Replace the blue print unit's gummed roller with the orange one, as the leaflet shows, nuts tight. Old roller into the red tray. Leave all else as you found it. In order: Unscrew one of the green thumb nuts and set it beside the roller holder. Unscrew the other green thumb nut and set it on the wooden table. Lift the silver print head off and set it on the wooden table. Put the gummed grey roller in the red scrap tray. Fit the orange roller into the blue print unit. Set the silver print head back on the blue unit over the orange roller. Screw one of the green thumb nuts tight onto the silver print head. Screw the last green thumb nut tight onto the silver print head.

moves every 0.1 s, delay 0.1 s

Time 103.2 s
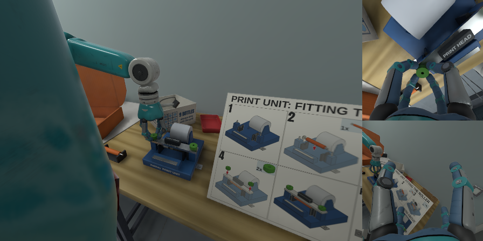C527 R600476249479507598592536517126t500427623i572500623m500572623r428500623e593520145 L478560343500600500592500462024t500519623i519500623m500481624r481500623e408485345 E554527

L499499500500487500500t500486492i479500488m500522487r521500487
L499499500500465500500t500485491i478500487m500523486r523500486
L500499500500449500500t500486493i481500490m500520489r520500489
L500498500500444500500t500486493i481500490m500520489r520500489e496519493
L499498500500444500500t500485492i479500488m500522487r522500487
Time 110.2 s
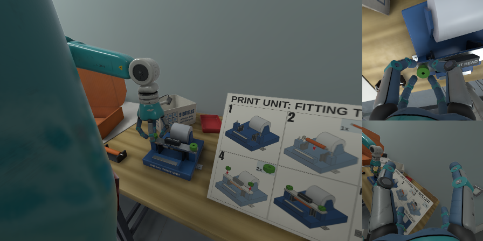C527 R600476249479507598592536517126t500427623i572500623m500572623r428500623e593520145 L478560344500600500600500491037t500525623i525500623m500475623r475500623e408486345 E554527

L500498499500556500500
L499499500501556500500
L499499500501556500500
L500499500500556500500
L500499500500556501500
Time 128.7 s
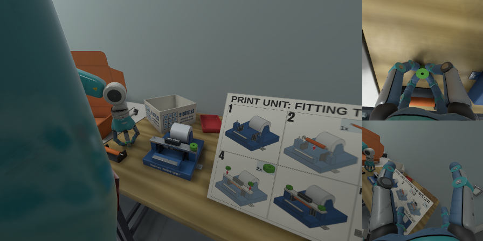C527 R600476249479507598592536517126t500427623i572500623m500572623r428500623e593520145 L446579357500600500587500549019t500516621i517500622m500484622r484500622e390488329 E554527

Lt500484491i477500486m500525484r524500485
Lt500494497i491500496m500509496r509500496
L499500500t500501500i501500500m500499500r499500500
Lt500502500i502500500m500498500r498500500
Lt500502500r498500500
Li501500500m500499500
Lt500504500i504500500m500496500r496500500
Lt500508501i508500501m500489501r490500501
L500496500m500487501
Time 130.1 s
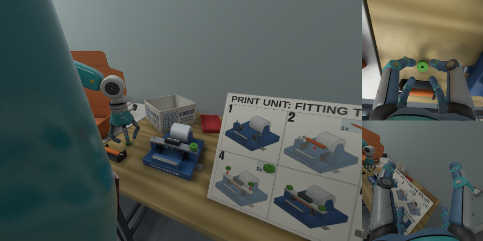C527 R600476249479507598592536517126t500427623i572500623m500572623r428500623e594520145 L446570357500600500587500549045t500528623i528500623m500470623r471500623e389479330 E554527

L530468487500508500500
L541475483500510500500
L545481481500511500500
Re500500501 L547484481500512500500e529511525
L546486481500512500500e528528521
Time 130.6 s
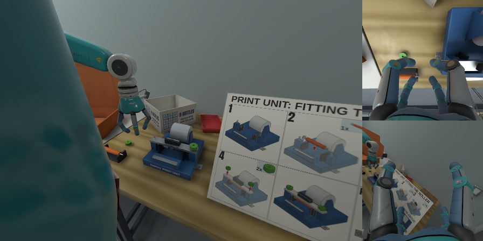C527 R600476249479507598592536517126t500427623i572500623m500572623r428500623e593520145 L465556349500600500594500533044t500528623i528500623m500471623r471500623e400477340 E554527

L547488480500512500500
L549489480500513500500
L551490480499513499500
L551492480500513499500
L550494480500513499500
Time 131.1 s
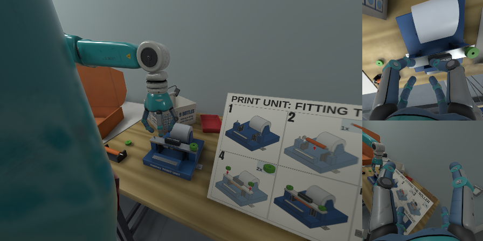C527 R600476249479507598592536517126t500427623i572500623m500572623r428500623e593520145 L491551338500600500599500510044t500528623i528500623m500471623r471500623e422497350 E554527

L548495480500512500500
L540497483500510500500
L529501488500508499500
L516508493e517506500
L505512497
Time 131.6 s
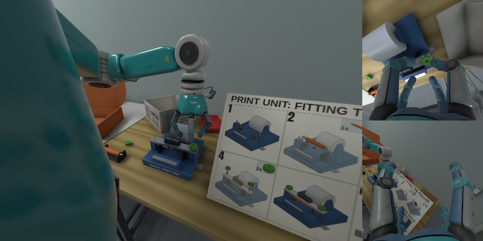C527 R600476249479507598592536517126t500427623i572500623m500572623r428500623e593520145 L512551330500600500600500491044t500528623i528500623m500471623r471500623e444507352 E554527

L500509499500500500500
hold
hold
hold
L499505500
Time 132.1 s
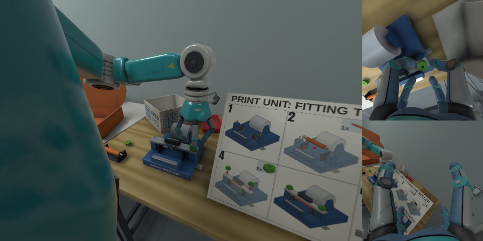C527 R600476249479507598592536517126t500427623i572500623m500572623r428500623e593520145 L512554330500600500600500491044t500528623i528500623m500471623r471500623e444507351 E554527

L500512500t500496500i496500500m500504500r504500500
L501514500t500489500i489500500m500512500r512500500
L501512500t500489500i489500500m500512500r512500500
L500507500t500496499i495500498m500505498r505500498
Lt500486493i478500489m500522489r522500489
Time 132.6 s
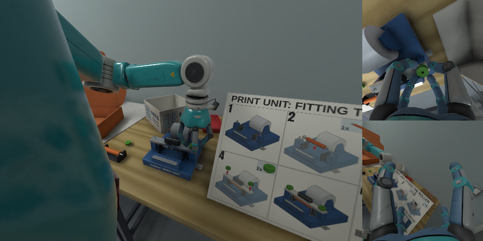C527 R600476249479507598592536517126t500427623i572500623m500572623r428500623e593520145 L512560330499600500600501491024t500518623i519500623m500480623r481500623e443510350 E554527

Lt500475484i466500475m500535474r536500474
L500498500t500473481i464500470m500538468r539500467
Lt500479486i470500478m500532476r533500475
Lr533500476
L500498500500497500500
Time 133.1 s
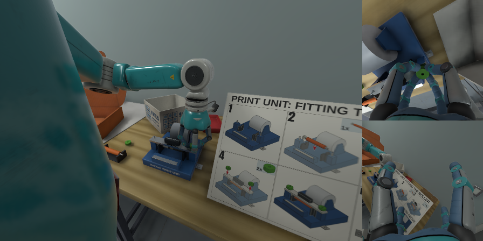C527 R600476249479507598592536517126t500427623i572500623m500572623r428500623e593520145 L512560330500600500600500491019t500515621i515500621m500483621r483500622e443510350 E554527

L500498500500478499500
L500498500500457499500
L500498500500447500500t500478485i468500476m500534474r535500473
L500498500500446500500t500475482i465500471m500537469r538500468e500509494
L500498500500446500500t500472479i462500466m500540464r540500463e500504497
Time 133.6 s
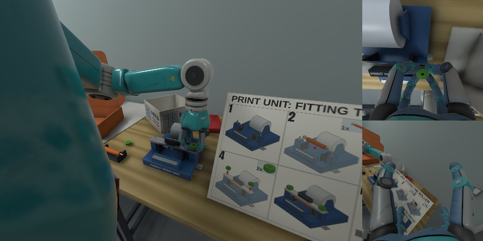C527 R600476249479507598592536517126t500427623i572500623m500572623r428500623e593520145 L512561330500600500581500559018t500515621i515500621m500483621r483500622e443515347 E554527

L501498500500446499500t500471477i461500463m500541461r541500460e500500500
L501498500500445499500e501497502
L501497500500445500500e501500500
L501497500500446500500e501499501
L501498500500445499500
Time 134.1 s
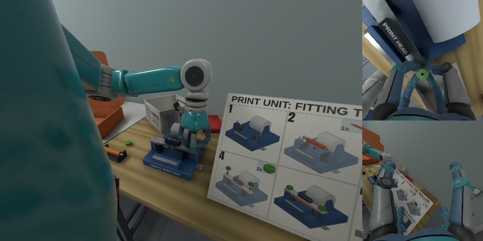C527 R600476249479507598592536517126t500427623i572500623m500572623r428500623e593520145 L512561330499600500503500600018t500514621i515500620m500483621r484500621e443515347 E554527

L502498500500446499500e501510493
L502497500500446500500
L502498501500446500500
L502498501500449500500
L502497501500467499500
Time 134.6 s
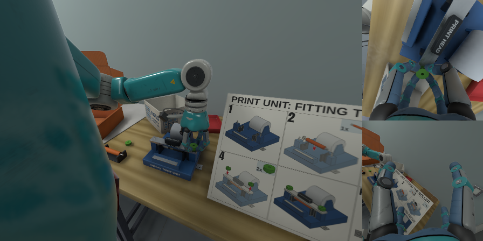C527 R600476249479507598592536517126t500427623i572500623m500572623r428500623e593521145 L512561329499600499414500550018t500515621i515500621m500483621r484500621e443523342 E554527

L502498501501487499500
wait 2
Lt500477483i467500474m500534473r534500473
Lt500491495i487500493m500514493r514500493
Lt500501500i500500501m500499500r499500500
Lt500502500i501500500m500498500r498500500
Lt500502500i502500500m500497500r497500500
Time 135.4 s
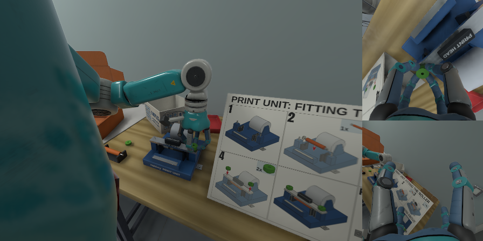C527 R600476249479507598592536517126t500427623i572500623m500572623r428500623e593521145 L512561329500600500408500540022t500517622i517500622m500482622r482500622e443524341 E554527

L501499501t500503500i503500499m500497500r497500500
Lt500505500i505500500m500495500r495500500
Lt500506501i506500501m500495501r495500501
Lr496500501
hold
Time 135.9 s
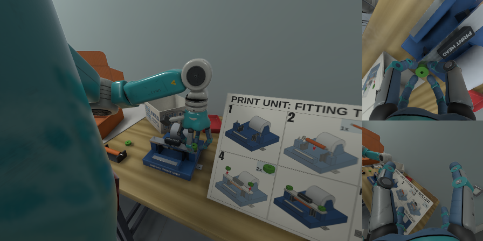C527 R600476249479507598592536517126t500427623i572500623m500572623r428500623e593520145 L513560330500600500408500540034t500524622i524500622m500476622r477500622e443524341 E554527

L499499500500504500500
L499499500500523500500
L500499499500543501500r499500500
L500498499500552501500
L500499500500554500500
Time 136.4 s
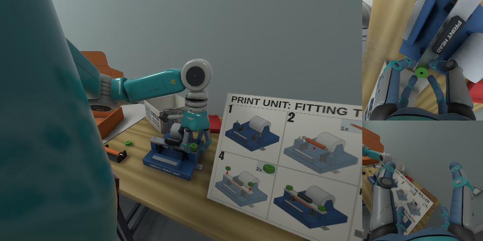C527 R600476249479507598592536517126t500427623i572500623m500572623r428500623e593520145 L513561330500600500433500574036t500525623i526500623m500475623r475500623e443518345 E554527

L499499500500554500500
L499498499500554500500
L500498499500554500500
L500499500500554500500
L500499500500555500500
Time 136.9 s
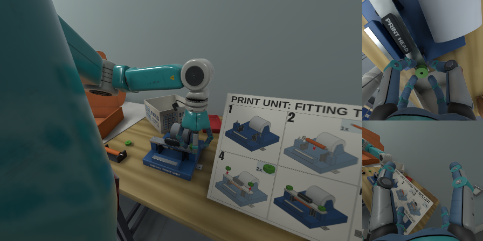C527 R600476249479507598592536517126t500427623i572500623m500572623r428500623e593520145 L513561330500600500526500596036t500525623i526500623m500475623r475500623e443509351 E554527

L499499500500555500500
L499498500500554500500
L499498500500554500500t500497500i497500500m500503500r503500500
L500499499500554500500t500496500i491500500m500504500r504500500
L500499499500550500500i496500500r504500500
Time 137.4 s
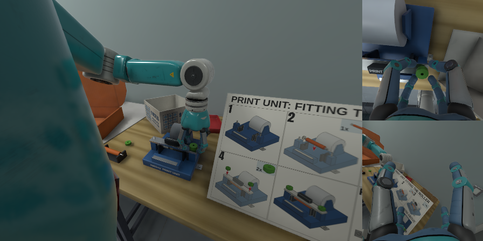C527 R600476249479507598592536517126t500427623i572500623m500572623r428500623e593520145 L512561330500600500596500529034t500524623i524500623m500476623r476500623e445502354 E554527

L500498499500532500500t500496500i496500500m500504500r504500500
Lt500496500i496500500m500504500r504500500
Lt500496500m500504500r504500500
L500499500500500499500t500498499i495500498m500506498r506500498
Lt500489494i482500490m500519490r518500490
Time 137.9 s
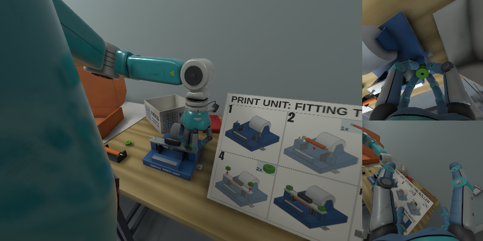C527 R600476249479507598592536517126t500427623i572500623m500572623r428500623e593520145 L512560330500600500600500491024t500518623i518500623m500480623r481500623e445500355 E554527

Lt500483489i474500482m500528482r527500482
L500498500500496500500t500482488i472500480m500530479r529500480
L500498500500478500500t500480487i469500477m500532476r531500477
L500498500500458500500t500478485i467500474m500535473r534500473
L500497500500447500500t500477483i465500471m500536470r536500470
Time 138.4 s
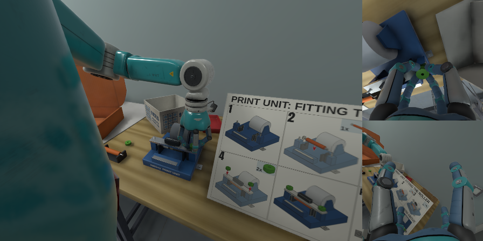C527 R600476249479507598592536517126t500427623i572500623m500572623r428500623e593520145 L512561330500600500599500513019t500515621i515500621m500483622r483500621e444502354 E554527

L500497500500445500500t500476483i465500470m500537469
L500497500500446500500
L500497500500445499500t500477483
L501497500500445499500
L501497500500445500500
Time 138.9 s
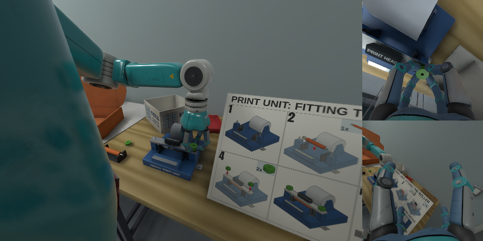C527 R600476249479507598592536517126t500427623i572500623m500572623r428500623e593520145 L512561330500600500543500590018t500515620i515500621m500483621r484500621e443509351 E554527

L501497500500445500500
L501497500500445500500
L501497500500446500500
L502497500501446500500t500482488i471500478m500530478r529500479
L502497500501446499500t500493497i489500495m500512495r511500495
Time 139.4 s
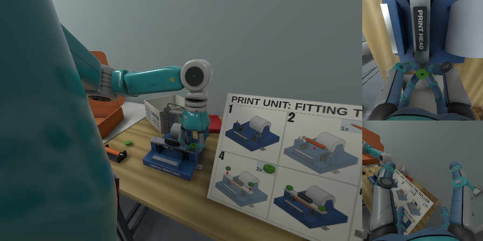C527 R600476249479507598592536517126t500427623i572500623m500572623r428500623e593520145 L512561330499600499446500584018t500515620i516500621m500483621r484500621e443518345 E554527

L502497501500453499500t500501500i501500500m500499500r499500500
L501498501500490500500t500502500i501500500m500498500r498500500
L501498501501530500500t500502500i502500500m500497500r497500500
L501498500501551500500t500502500i502500500m500497500r497500500
L500499500500555500500t500502499i500500499
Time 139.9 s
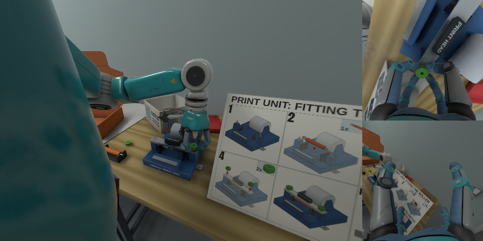C527 R600476249479507598592536517126t500427623i572500623m500572623r428500623e593520145 L512560330500600500432500573025t500518621i521500622m500480622r481500622e443518346 E554527

L499499499500555500500t500501500
L499499499500554500500
L500499500500554500500t500499500i499500499
L500499500500554500500t500501500i502500500m500499500r498500500
L499499499500555500500
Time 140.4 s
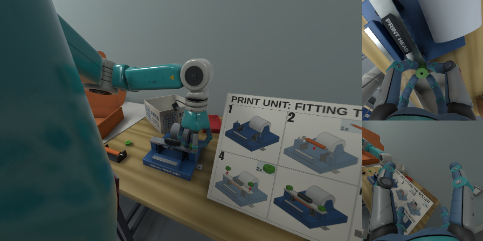C527 R600476249479507598592536517126t500427623i572500623m500572623r428500623e593520145 L513561330500600500527500596028t500519621i520500621m500478622r479500622e443508351 E554527

L499499499501554500500t500502501i503500501m500498501
L499499500501554500500t500503501i503500501r498500501
L500498500500555500500t500500502i499500502m500502501r501500502
L500499500500554501500t500498501i497500501m500504500r502500501
L500499499500550500500t500497501m500505500r504500500
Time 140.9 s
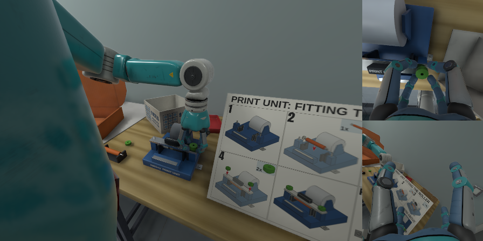C527 R600476249479507598592536517126t500427623i572500623m500572623r428500623e593520145 L513560330500600500592500538032t500522622i523500623m500477623r477500623e444502354 E554527

L499498499500532500500t500496500i495500500m500505500r505500500
L499498500t500497499i495500498m500505498r505500498
Lt500488493i480500489m500520489r519500490
Lt500480487i470500479m500531478r530500479
L500499500500496500500t500486492i479500487m500524486r523500486
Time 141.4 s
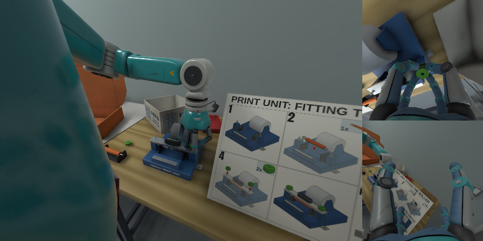C527 R600476249479507598592536517126t500427623i572500623m500572623r428500623e593520145 L512561330500600500600500491020t500516621i516500621m500483622r482500622e445499355 E554527

L500498500500478500500t500485491i478500486m500525484r525500484
L500497500500458499500t500484490i475500484m500527482r527500482
L500498500500448499500t500483490i475500483m500528481
L500498500500445500500t500482489i472500481m500530479r530500480
L501498500500445500500t500479486i469500477m500533475r533500475
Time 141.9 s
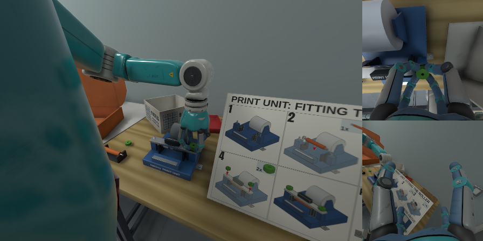C527 R600476249479507598592536517126t500427623i572500623m500572623r428500623e593520145 L512561330500600500587500550019t500515621i515500621m500483622r483500621e444504353 E554527

L501498500500445500500t500477483i466500472m500536470r535500471
L501497500500446500500t500476482i465500470m500537468r536500469
L501497500500446500500t500476483i465500471m500537469r536500470
L501497500500445499500
L501497500500445499500i465500470m500537468
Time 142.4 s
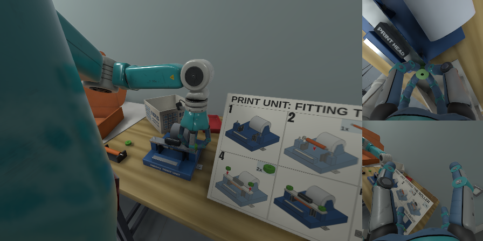C527 R600476249479507598592536517126t500427623i572500623m500572623r428500623e593520145 L512561330499600500504500600018t500515620i516500621m500483622r484500621e443512349 E554527

L501497500500446500500e501521488
L501497500500446500500t500481488i471500479m500531478r529500479
L502497500501445499500t500493497i489500495m500512495r511500495
L501498501501452499500t500501500i501500500m500499500r499500500
L501498501500490500500t500502500i501500500m500498500r498500500
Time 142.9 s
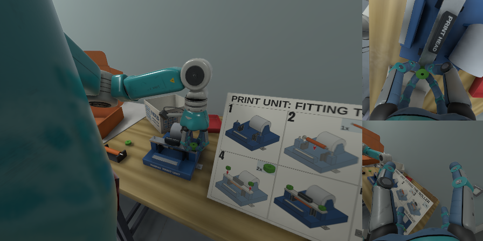C527 R600476249479507598592536517126t500427623i572500623m500572623r428500623e594520145 L512560329500600500418500557020t500516621i517500621m500483622r483500622e443522342 E554527

L501498501500530500500t500502500i502500500m500497500r497500500
L501499501500551500500t500502500i502500500m500497500r497500500
L500499500500556500500t500502499i501500499
L500499499501555500500t500501499
L500498499501555500500
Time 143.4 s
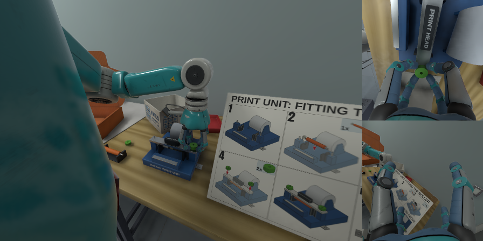C527 R600476249479507598592536517126t500427623i572500623m500572623r428500623e593520145 L513560330500600500467500594028t500520621i521500622m500478622r479500622e443514348 E554527

L499499499500554500500
L499499500500554500500
L499499500500554500500t500501501i501500500m500499500r499500500
L500499499500555500500t500503502i503500501m500498500r497500501
L500499499500554500500t500504502i504500502m500497501r496500501
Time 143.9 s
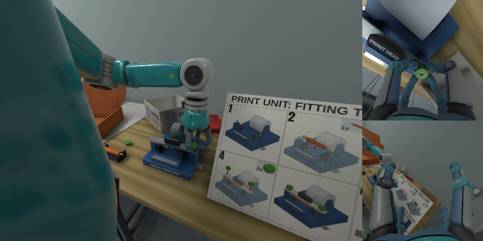C527 R600476249479507598592536517126t500427623i572500623m500572623r428500623e593520145 L512560330500600500562500578029t500520621i521500621m500478622r479500622e444505352 E554527

L500498500501555500500t500500502i499500502m500502501r502500501
L499498500501555500500t500497501m500503501
L499499499500550500500t500496500i496500500m500505500
L500499500500532500500t500495500i495500500m500505500r505500500
L500499500t500496499i493500498m500507498r506500498
